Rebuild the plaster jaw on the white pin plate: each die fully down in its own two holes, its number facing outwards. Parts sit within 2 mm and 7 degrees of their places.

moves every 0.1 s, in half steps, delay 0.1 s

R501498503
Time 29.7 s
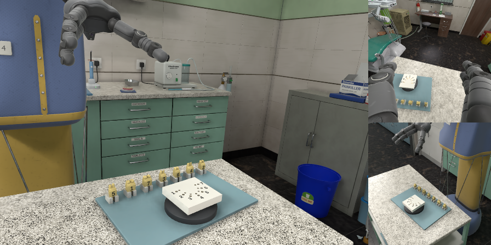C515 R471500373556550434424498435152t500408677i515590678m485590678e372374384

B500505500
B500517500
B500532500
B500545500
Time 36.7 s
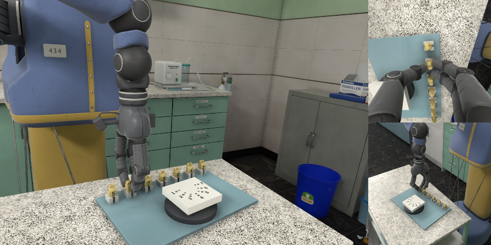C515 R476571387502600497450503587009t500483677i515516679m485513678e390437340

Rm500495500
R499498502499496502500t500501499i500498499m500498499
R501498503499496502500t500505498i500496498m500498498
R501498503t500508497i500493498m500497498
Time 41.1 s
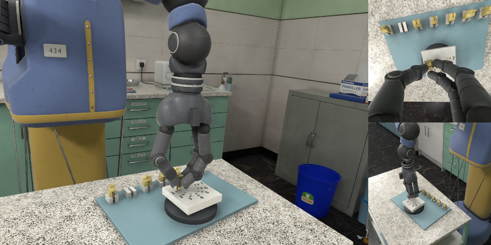C515 R503560373500600499591500542003t500486676i515516678m485505675e404435347

R499504504
R501504503
R501504503
R501504503
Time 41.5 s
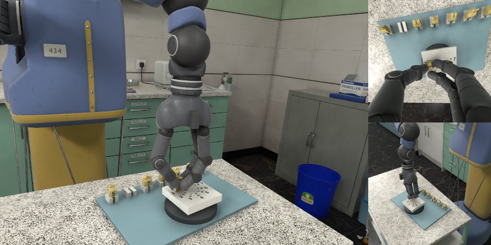C515 R502562373500600499591500542003t500486676i515516678m485505675e404436347

R501506503
R501506503
R501504503
R501502503
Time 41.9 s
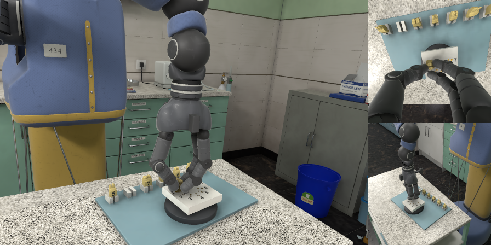C515 R502563373500600499591501542003t500486676i515516678m485505675e405437347

R501502503
hold
hold
R501498504500498500500t500505498
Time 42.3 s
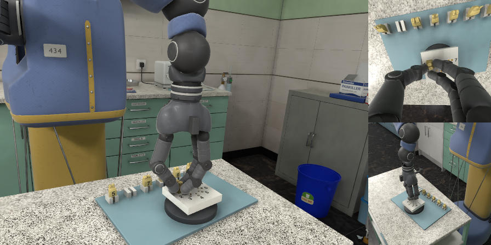C515 R502564373500600499591500542003t500485676i515516678m485505675e405438346

Rt500502499i500496498
R499498502500498500500t500499500i500501500
Rt500498500i500502500m500502500
R501498503t500497500i500503500m500504500
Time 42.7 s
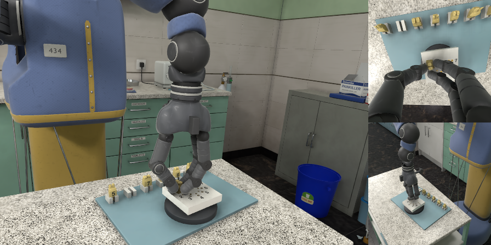C515 R502564373500600499590500543005t500484676i515517678m485505675e405438346

Rt500496500i500503500m500505500
Ri500503500
R501490503i500500499m500507502
R501480503t500499500i500499500m500508502
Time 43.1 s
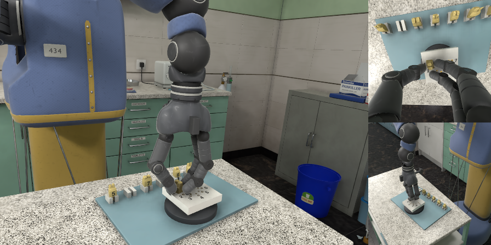C515 R502564373500600499590500543013t500480676i515521678m485510675e405438346

R501468504500498500500t500498500i500501500m500509502
R500458506500496500500i500501500
R505460516499486502500e506472515
R512466534499472502500e518470523
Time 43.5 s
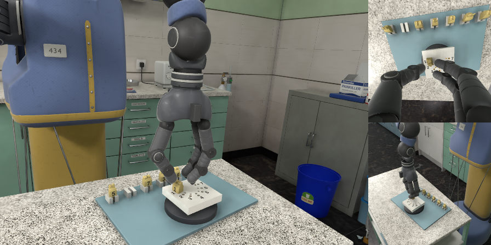C515 R502557373500600499589500546019t500478676i515521678m485519678e404434347

R522478554499454502500e532472530
R526492568499438502500e542478533
R530498580499426502500m500501500e548478538
R531498589500418500500e554476546
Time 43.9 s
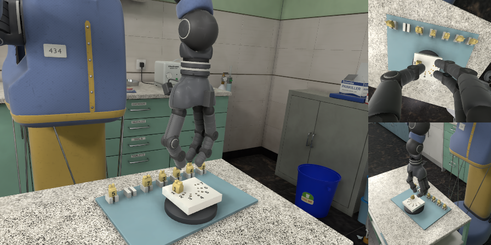C515 R507554385499600499566501575020t500478676i515521678m485520678e410428354

R532496591498414499500e557474551
R534498594498414499500e557474555
R532506591500416500500e556482553
R530514584500422500500e553490550
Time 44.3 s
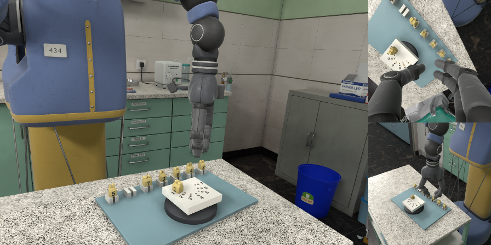C515 R515554407500600497500503600020t500478676i515521678m485521678e425420368

R526524572500432500500
R521532558500446500500
R512530538501464498500
R507524523501480498500
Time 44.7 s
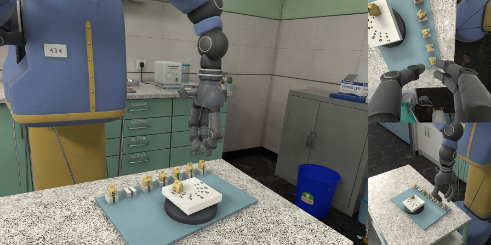C515 R519561419501600497460503592020t500478676i515521678m485521678e434421376

R501512509501492498500
hold
R499498502500500500500
hold
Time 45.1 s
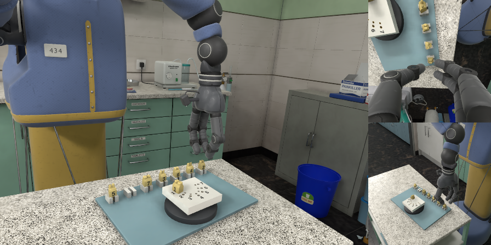C515 R520562420502600497457503590020t500478676i515521678m485521678e435422376

hold
R499502502
R499510504
R499518504
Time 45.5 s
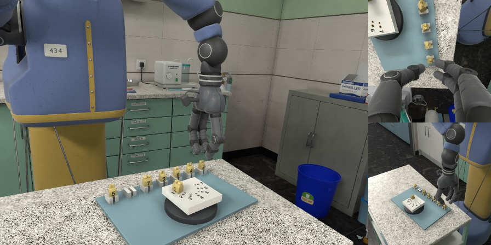C515 R520564420502600497457503590020t500478676i515521678m485521678e435423376

R499526504
R499526502e511516499
R499524502t500501500i500499500m500499500
R499516502t500504500i500495500m500496500
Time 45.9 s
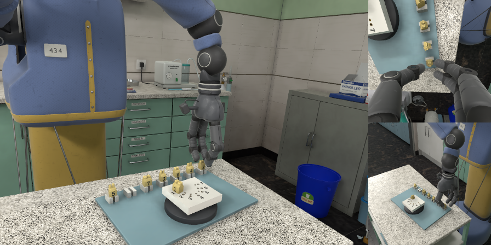C515 R520569420502600497457503590020t500478676i515521678m485521678e438426376

R499510502
R499504502t500504500i500495500m500496500
R499500502500498500500t500504500i500495500m500496500
R499498502500496500500t500499500i500499500m500496500
